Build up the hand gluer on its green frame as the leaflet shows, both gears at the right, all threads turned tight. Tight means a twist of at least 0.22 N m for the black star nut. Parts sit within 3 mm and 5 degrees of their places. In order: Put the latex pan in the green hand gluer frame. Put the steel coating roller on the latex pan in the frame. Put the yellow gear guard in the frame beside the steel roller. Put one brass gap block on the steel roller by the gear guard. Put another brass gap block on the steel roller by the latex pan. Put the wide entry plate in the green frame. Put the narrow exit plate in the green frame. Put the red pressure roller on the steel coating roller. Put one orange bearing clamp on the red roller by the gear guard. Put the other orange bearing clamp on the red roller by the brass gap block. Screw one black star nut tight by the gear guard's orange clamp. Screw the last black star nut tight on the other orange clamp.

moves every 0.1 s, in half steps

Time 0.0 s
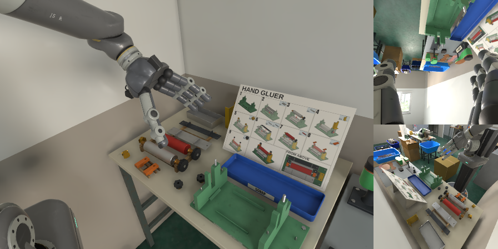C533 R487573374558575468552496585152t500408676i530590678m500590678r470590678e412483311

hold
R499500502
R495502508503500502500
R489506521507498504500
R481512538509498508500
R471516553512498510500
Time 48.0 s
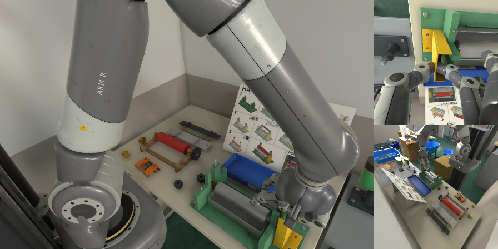C533 R554632340506598520427491567000t500488674i530595676m500508677r470594676e483491334

R500510500e508504491
R500508500e507504493
R500506500e505502492
Re503502495
hold
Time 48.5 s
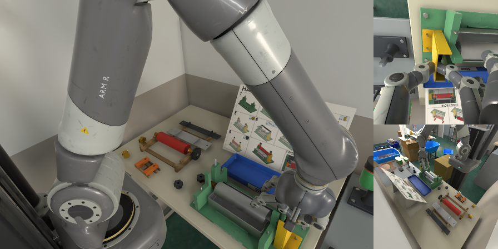C533 R554634340506598520426491567000t500488674i530595676m500508677r470594676e485492332

hold
R500500500t500519491m500471484
Rt500507497m500488495
Rt500499500m500501500
Rt500498500m500502500
Rt500497500m500503500
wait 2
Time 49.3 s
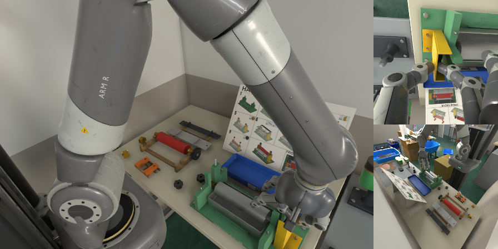C533 R554634340506598520426491567003t500485675i530595676m500511678r470594676e485492332

Ri500505497m500503500r500506497
Rt500499500i500516492m500503500r500516491
Ri500517491m500503500r500520489e499500490
R498498499t500498501i500520487r500520488
R500490500i500514489r500514489
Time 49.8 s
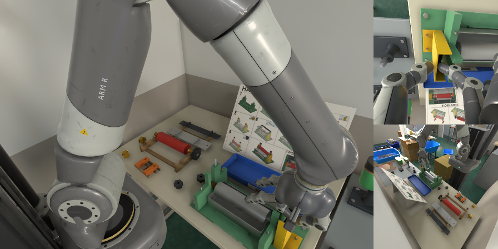C533 R554634340506598520427491567008t500484675i530615664m500515678r470618663e485492331

R499480502i500511491r500508493
R502464501i500506495r500505496
R501448503i500504497r500503497
R496436514r500503497
R488430533497502501500r500505496
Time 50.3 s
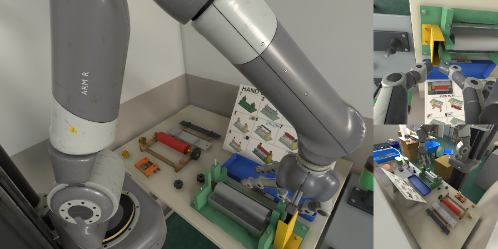C533 R553620343507598519427492567008t500483676i530625657m500515678r470617663e476488331

R473446561496504500500r500505496
R458470585495504497500
R450492594495504497500r500505496
R449502595497504498500
R446508596498504496500
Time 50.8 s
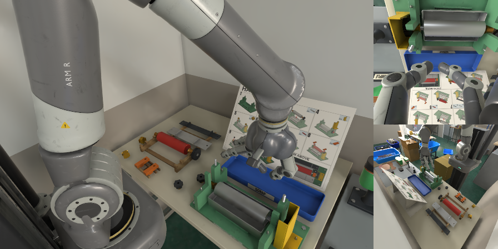C533 R541615366510598515429497571008t500483676i530625657m500515678r470623659e462484335

R444510595
R441510593499502497500
R440510590502504497500
R435512587504504498500
R430510584
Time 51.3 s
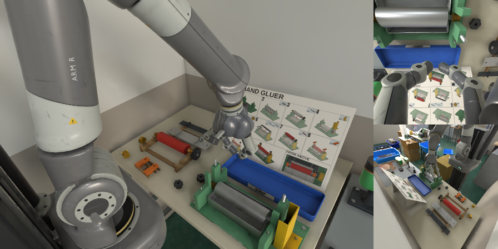C533 R525618391514598514432499573009t500483676i530625657m500515678r470623659e457483338

R427510581504502500500
R426510579
R424510575506502502500
R420510573505502503500
R416510568506502506500
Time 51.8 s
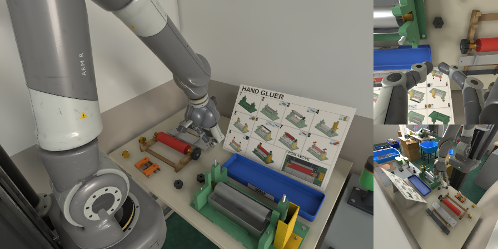C533 R503621412513598517433496574009t500483676i530625657m500515678r470623659e454484342

R414510564506502506500
R412510560505502508500
R410508559504502509500
R408510555505502510500
R406512551504500512500
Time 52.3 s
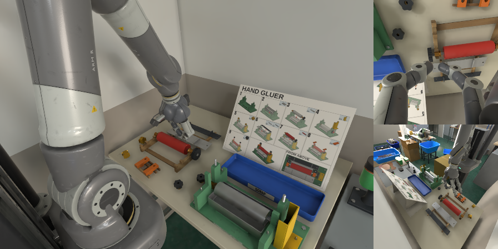C533 R478624428507598520436488576009t500483676i530625657m500515678r470623659e453484348

R404510546503500514500
R404510543505502515500
R403512540505502518500
R401514536503500518500
R400514534503500518500
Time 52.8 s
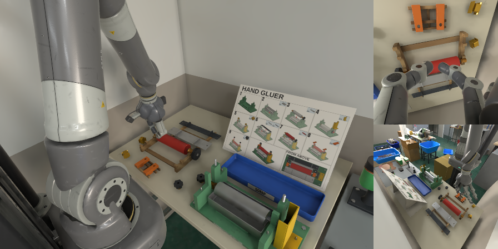C533 R451627440493597523439478576009t500483676i530625657m500515678r470623659e454487357

R400516531502502520500
R400520526500502522500
R401526525500500522500
R403536521500500519500
R411544517498500518500
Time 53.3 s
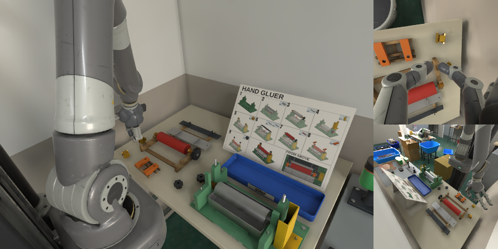C533 R423635446477595522445469577009t500483676i530625657m500515678r470623659e456492369

R430546513498500515500
R455546507500502512500
R475540503500502507500
R487532501500500504500
R496520500
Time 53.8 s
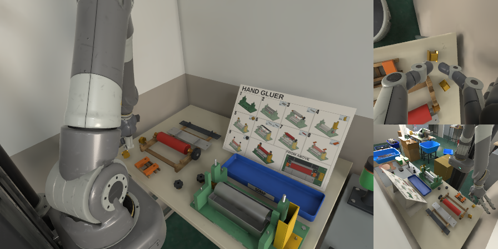C533 R413646448470593520448466579009t500483676i530625657m500515678r470623659e458499382

hold
R501500498502500501500
hold
hold
R499504502t500496500m500504500
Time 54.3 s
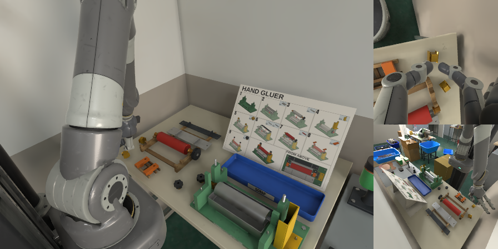C533 R413646448469593521448465578009t500483676i530625657m500515678r470623659e460500383

R499510502t500488500m500513500
R499514502t500488500
R497516501
R497516501
R497516501500502500500
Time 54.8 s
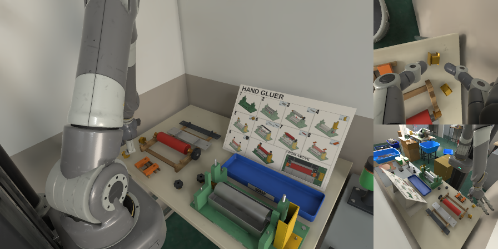C533 R413650448469593521448465578033t500471676i530625657m500528678r470623659e460503386

R497516501
R497518501
R496522502
R496526502
R494526501
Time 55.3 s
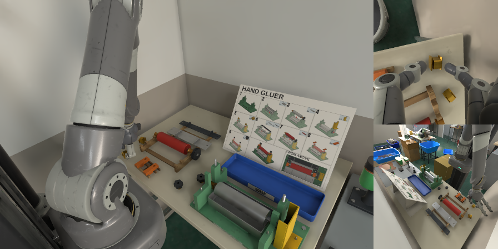C533 R412656449470593521449466579034t500470676i530625657m500528678r470623659e460506391

R496520502
R497512501
hold
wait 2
Rt500505500m500496500
hold
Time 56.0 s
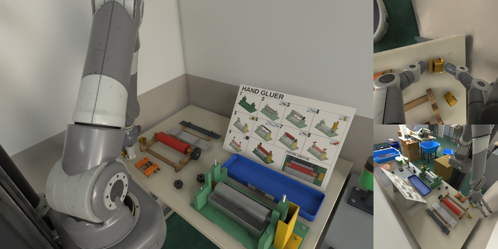C533 R411659449470593521449466579033t500471676i530625657m500527678r470623659e460508394

Rt500505500
Rt500505500m500496500
Rt500505500m500496500
Rt500505500m500501500
Rt500505500
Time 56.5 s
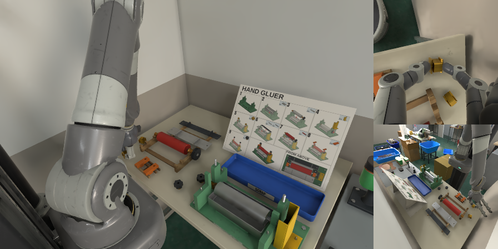C533 R411658449470593521449465579022t500478676i530625657m500523678r470623659e460508393

Rt500502499m500496499
Rt500506498i500496504m500486496r500499501
Rt500510496i500493506m500478493r500495504
R500494500t500511495i500493506m500479492r500491507
R500486500t500513495i500492506m500479492r500491507
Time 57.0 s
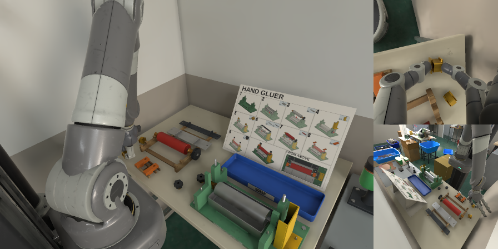C533 R411658449470593521449466579018t500479676i530619662m500521677r470618663e459508393

R504468500498506499500i500492506r500492506
R510448499497514498500i500492506r500492505
R527434496493524496500i500492505r500492505
R551432490489536495500i500492505r500493504
R572436487488544492500i500493504m500481493r500492504
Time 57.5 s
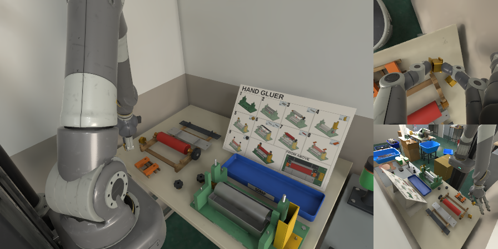C533 R418644448476595521464471588017t500480676i530607670m500521677r470606671e453497380

R586448484489550491500i500493504
R594458479491554492500i500494503r500494503
R599466475491554492500i500495503r500494503
R601472472494554491500i500496502
R599478468497554493500
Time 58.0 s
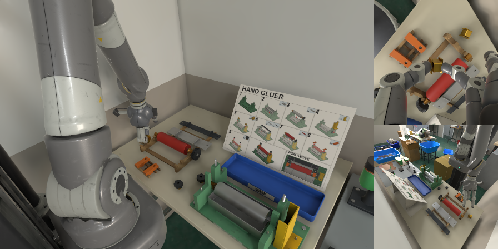C533 R443633442493597522509479597017t500480676i530599675m500521677r470596676e445489365

R599480464498552496500
R600480462497550498500
R600482459499550497500i500498500r500499500
R597484455499548497500
R595484451500546500500
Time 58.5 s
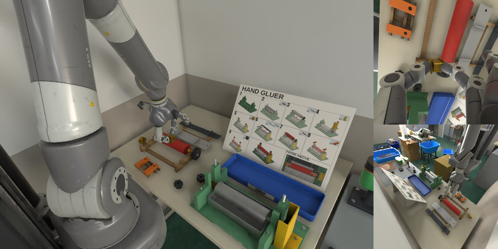C533 R470628431505598521553479582017t500480676i530595676m500521677r470594676e447486355

R594484449502544501500
R593484443502544501500
R590484441500542500500
R587484437499542502500
R584484435499542502500
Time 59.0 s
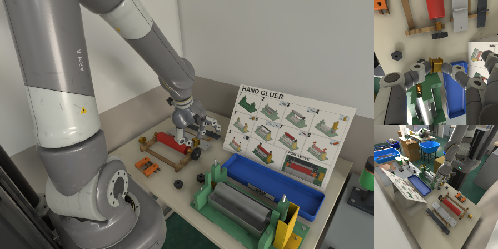C533 R495623416511597520582480553017t500480676i530595676m500521677r470594676e450484346

R582484431497542501500
R578484426496542500500
R574484424496544500500
R573484423496544500500
R570482419496544500500
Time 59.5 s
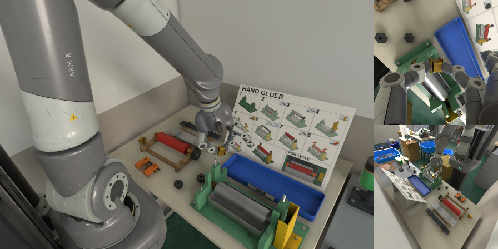C533 R516619396516598512597482516017t500480676i530595676m500521677r470594676e451483340

R565482416495546497500
R561482416494546494500
R559482414493546493500
R558484413494546491500
R555488410496548488500
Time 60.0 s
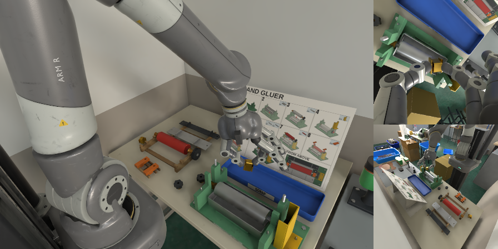C533 R533614372522597500594478474017t500480676i530595676m500521677r470594676e451483335

R549494408497546486500
R546502409498544485500
R541514422498540485500
R528528444499532487500
R517534466499522490500
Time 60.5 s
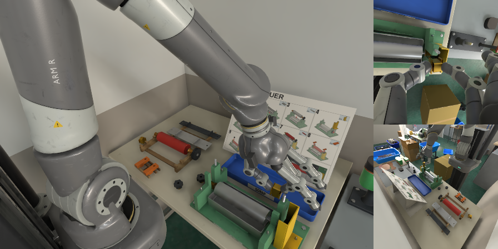C533 R544616350532594489574468441017t500480676i530595676m500521677r470594676e454483336

R507532481500514493500e517506540
R504524490500508496500e511504531
R500510500499504497500
hold
hold
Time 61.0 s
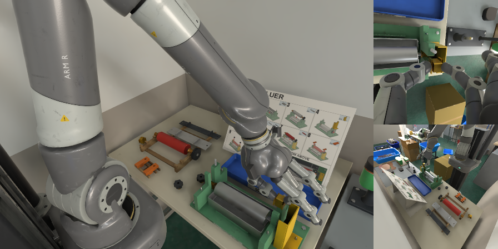C533 R545622347534593487568466435017t500480676i530595676m500521677r470594676e457484342

R500500500
R500506500
R500514500501500498500
R500526500
R499538502
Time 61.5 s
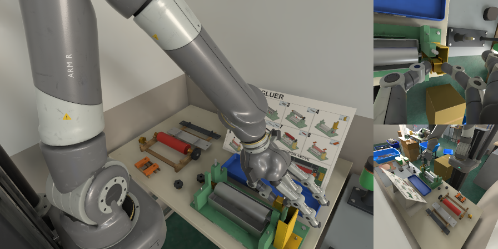C533 R545625347535593487568466435017t500480676i530595676m500521677r470594676e459485345

R499542502498500496500
R499540502496500495500
R496534502494500494500
R496526502494500494500
R498520503494500494500
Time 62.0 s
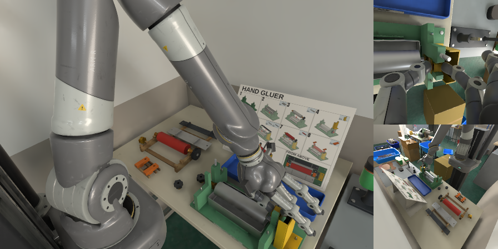C533 R545635348538591483566460436017t500480676i530595676m500521678r470594676e464490361

R497516501494500494500
R497514501496498495500
R499512502496500495500
R499508502
hold
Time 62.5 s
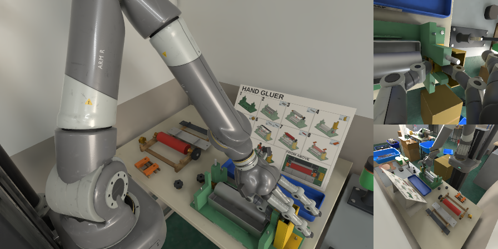C533 R544639348542588480564455438017t500481675i530595676m500522678r470594676e463494372

hold
Rt500509497i500499501m500485495
Rt500503499i500499500m500495499
Rt500499500i500500499m500501500
Rt500498500i500501500m500502500
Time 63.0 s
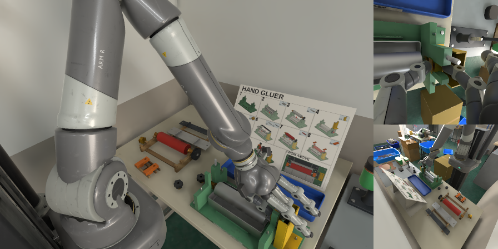C533 R544639348542588480564455438020t500480676i530594676m500523679r470594676e463495373

Rt500497500i500501500m500502500
Rm500501500
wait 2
Rt500497500
R500492500
R500480500
R500462500t500497500i500510495r500510495
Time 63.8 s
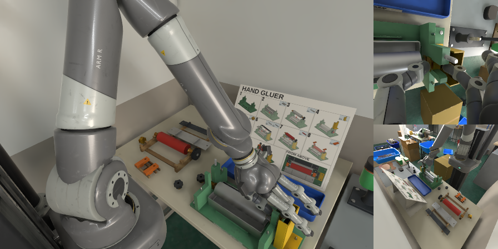C533 R544637348542588480564455438024t500476675i530595676m500524678r470594676e461493370

R500446500i500517491r500517491
R500432500i500517490r500517491
R500426500t500499501i500516489r500516489e458462402
R500432500i500513490r500514489e474466381
R501440498498500499500i500510492r500511491e490476378
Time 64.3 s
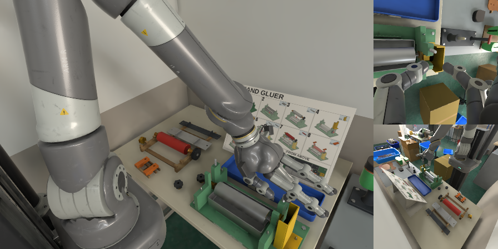C533 R544619348542588481564456438026t500474676i530618662m500524678r470617663e451484347

R501448498i500506495e504486375
R500450500r500504497e509498378
R501446498
R501440498i500501499e493508415
R500448500e486506451
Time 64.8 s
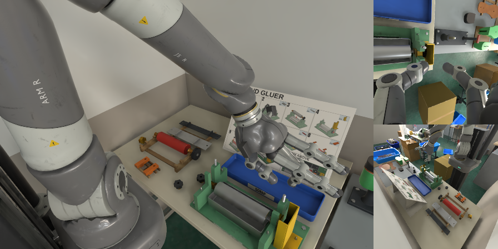C533 R544604348543588481564455438026t500474676i530624657m500524678r470625657e451483315

R500464500e486502477
R502480501e492500495
hold
hold
hold
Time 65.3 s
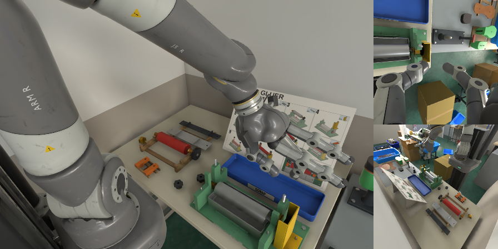C533 R545599348543588480564455438026t500474676i530624657m500524678r470625657e449484311

hold
hold
R500498500
hold
R500496500e493500503
R500496500e491498506
